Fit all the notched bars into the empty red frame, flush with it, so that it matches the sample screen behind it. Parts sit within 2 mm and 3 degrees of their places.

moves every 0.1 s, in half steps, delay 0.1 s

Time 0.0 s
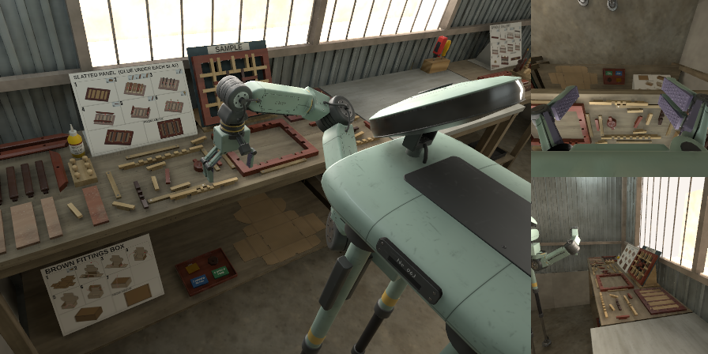C539 R490663452500600500416500446120e565632493

hold
B503499499
B512496495
B524492490
B535488485
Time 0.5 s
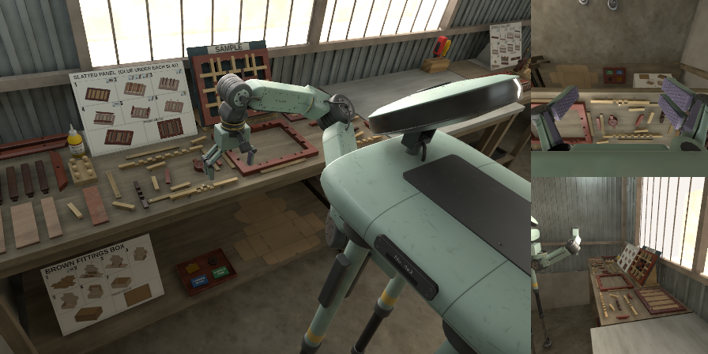C539 R491663456500600501415500447120e566632495

B545485481
B551483479
B558480476
B560479475
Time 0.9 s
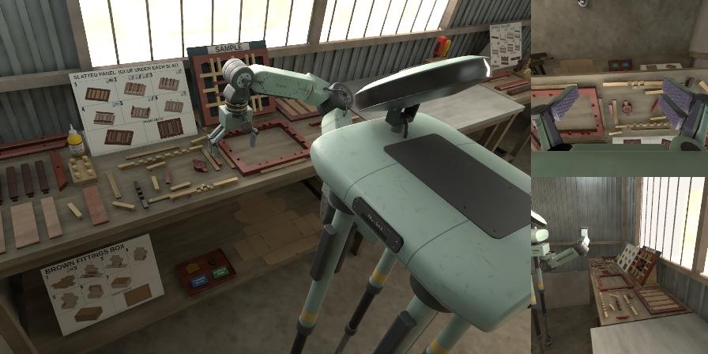C539 R491663483500600500412500452120e568632516

B560479474
B559479475
B553481477
B547484480
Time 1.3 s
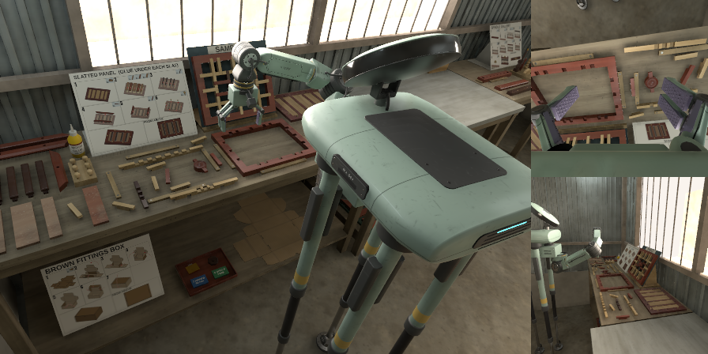C539 R495663519500600500409500459120e574632546

B538487484
B530490488
B518494492
B507498496
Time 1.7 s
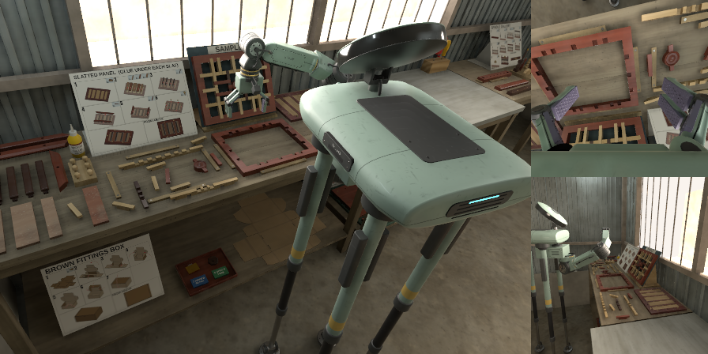C539 R499664541500600500407500463120e580632567

hold
hold
hold
hold
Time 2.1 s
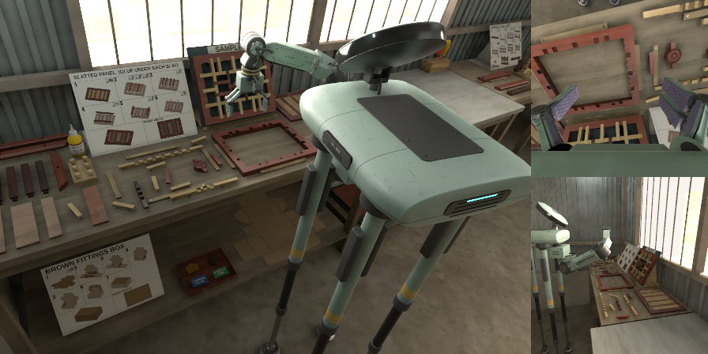C539 R499663541500600500407500463120e580632567

hold
R496500498500502500460
R477506497500506500460
R456514492500514500460
R437518489500524500460
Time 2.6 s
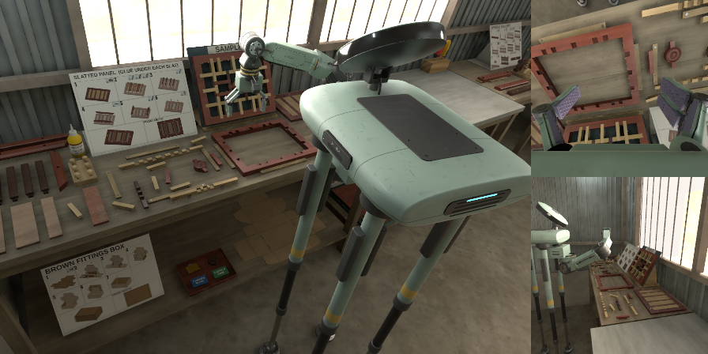C539 R497664541500600500406500465114e578631567

R431520488500530500460
R427520488502534501460e431504499
R427520486501536503460e428514500
R427522486499536502460
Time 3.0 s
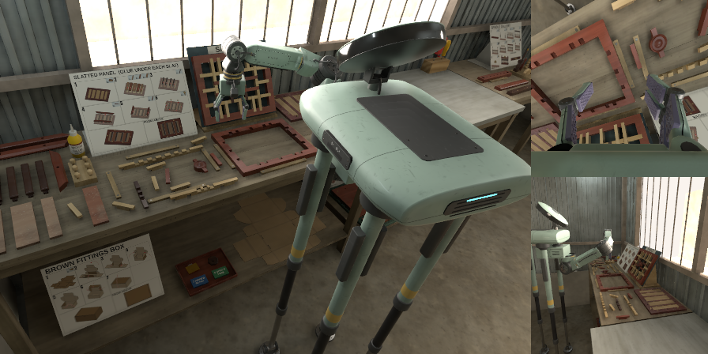C539 R482668538501600500401501486079e565629565

R427522486499536502460
R429520487501536503461e432516491
R427520488502536501500e428526491
R427522488500536500500
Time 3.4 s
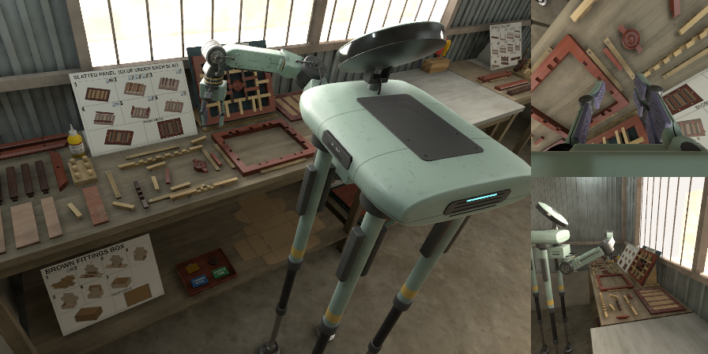C539 R467673535501600500401501513042e550631563

R427522486501536503500
R429522487501534503500
R427524486501534503500
R429526487501536503500
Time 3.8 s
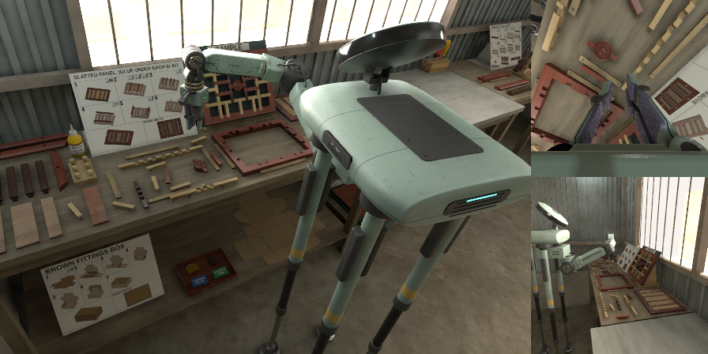C539 R451677532501600500408501539022e535634559

R431528488501536503500
R433534489499536502500
R435540490500536500500
R439548489502536501500
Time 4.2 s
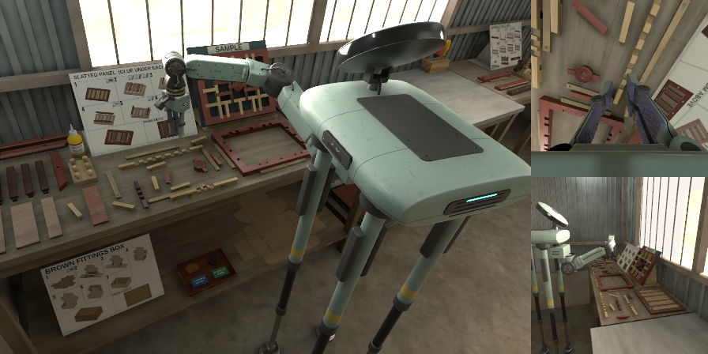C539 R436684530501600500422501562022e522636552

R447552491501534503500
R461554494501530503500
R475552498501522503500
R488542497499512502500
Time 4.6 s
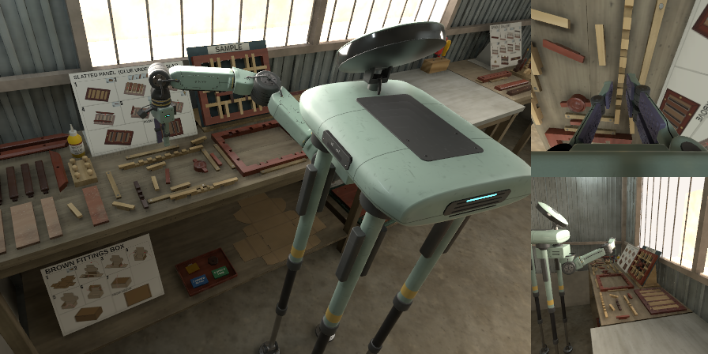C539 R424696528501600500441500581022e511643546

R496530498
R499516502
R501510503502502501500
hold
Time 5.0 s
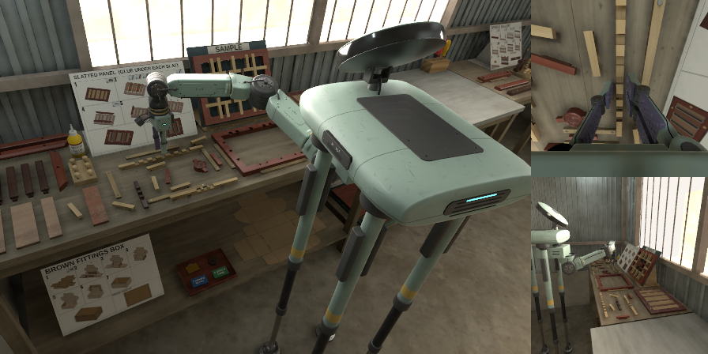C539 R423702527500600500444500583022e511645546

R500502500500500500500
hold
hold
hold
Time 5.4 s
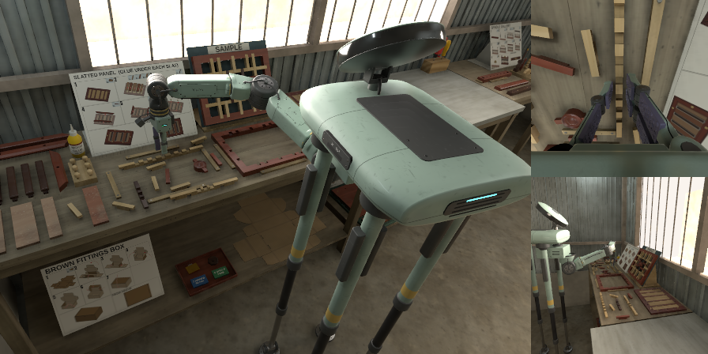C539 R423702528500600500445500583022e511645547

hold
R500512500
R498524499
R498532499
R501532498
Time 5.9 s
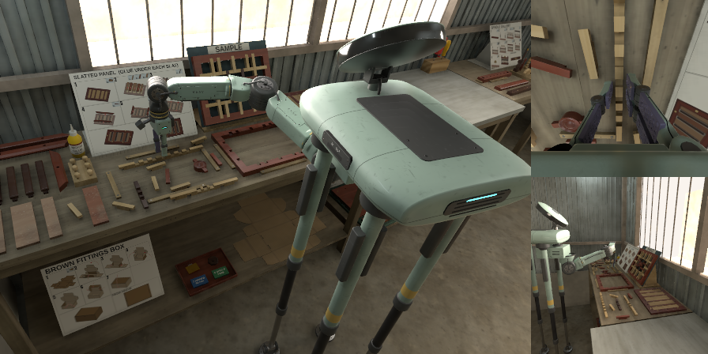C539 R423707527500600500445500583022e511647547

R503524499
R500516500
hold
R500502500
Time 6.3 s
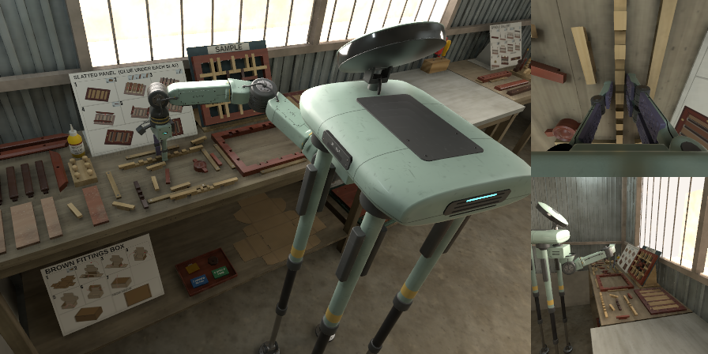C539 R423710527500600500445500583022e511649548

R500500500500500500478
hold
R500502500
hold
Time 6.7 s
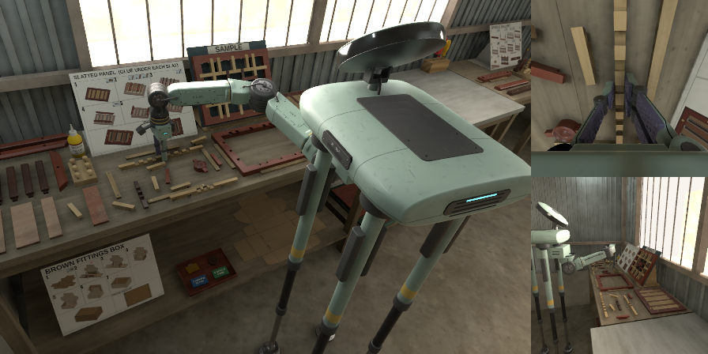C539 R423710527500600500445500583014e511649548

hold
hold
hold
hold
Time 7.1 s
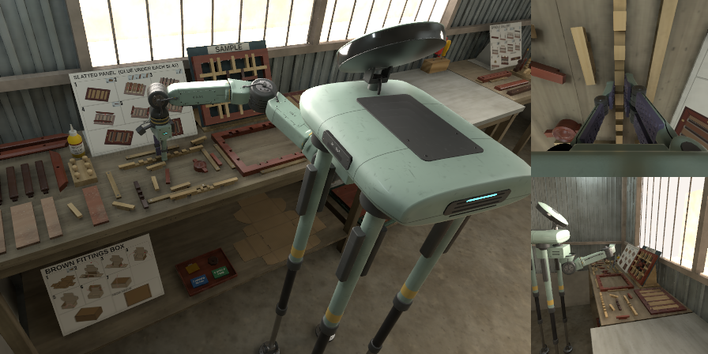C539 R423710527500600500445500583014e511649548

R500474500
R505446504
R532432518
R561440535
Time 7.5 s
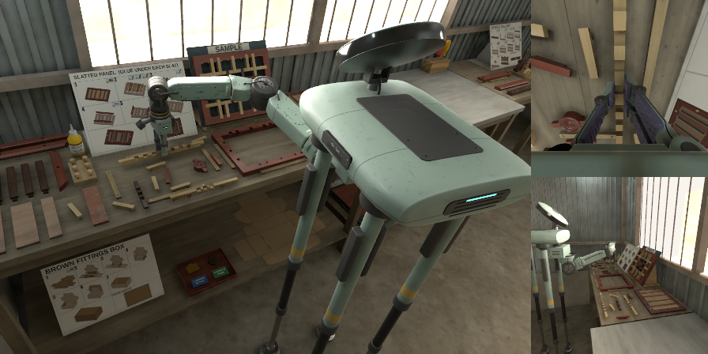C539 R424703528500600500445500583013e511647547

R584458549
R592478554
R598490557e593496557
R599496558e596514556
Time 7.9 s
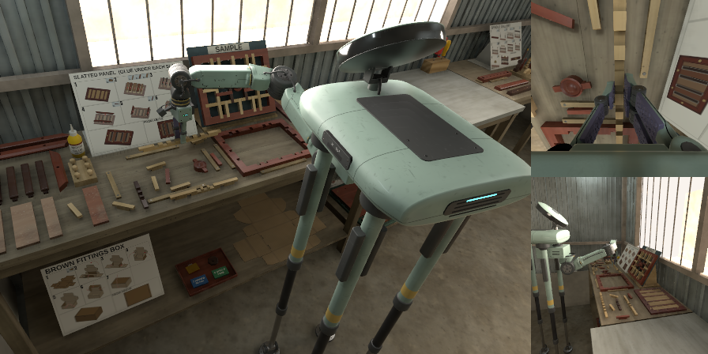C539 R442695539499600501445499583013e528640557

R598498557e596510545
R598500557499502497500e598504535
R599500558
R598502555
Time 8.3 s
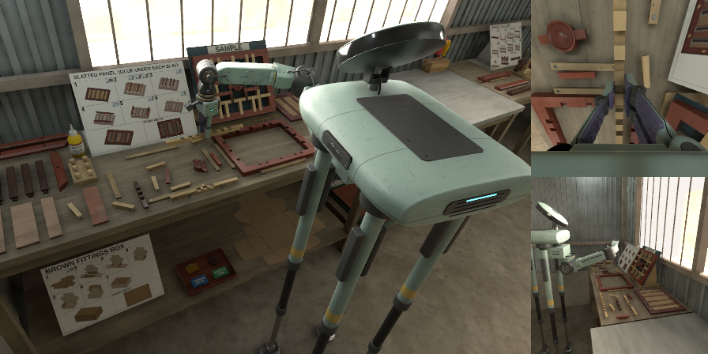C539 R463695551499600500445499584013e549641568

R598500557
R599500558
R596500556
R596504556500502500500
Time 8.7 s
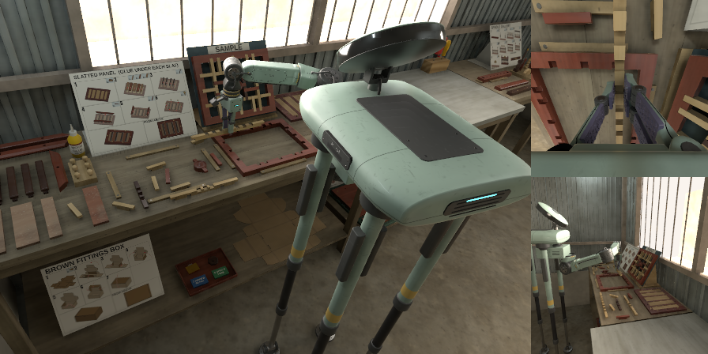C539 R485695563500600500445500584013e572642571

R593506553
R587510550
R575514543
R560518537
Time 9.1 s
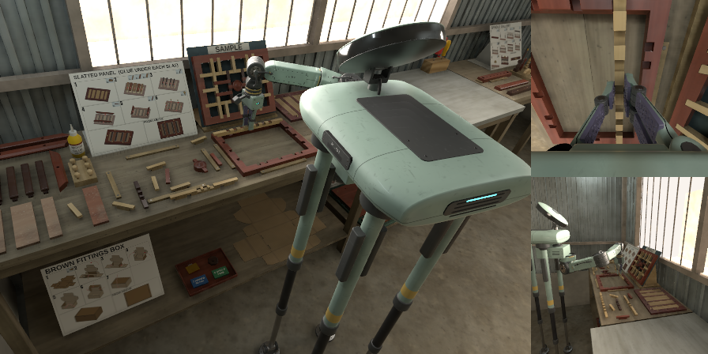C539 R504697575499600500446499584013e592645570

R536520522
R519522510
R506518502
R501514503
